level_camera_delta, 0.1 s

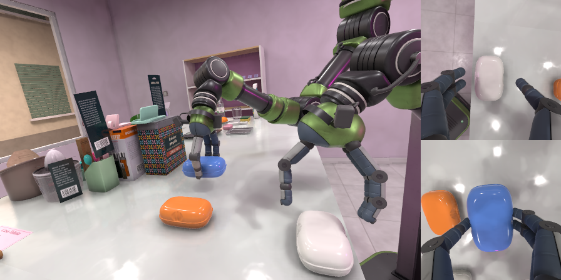R -36 188 507, -8 100 3, 35 0 94, 66, tips 0 -41 145, 12 42 147, -12 42 147. L 150 184 282, -25 90 -35, -91 -9 40, 88, tips 0 53 146, 12 -52 146, -12 -52 146. Camera 264, -3 23 97, 99 12 0

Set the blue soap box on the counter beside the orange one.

R491532487500500500485t500512499i500489499m500490499 L496535499500499501500t500501499i500500500m500500500
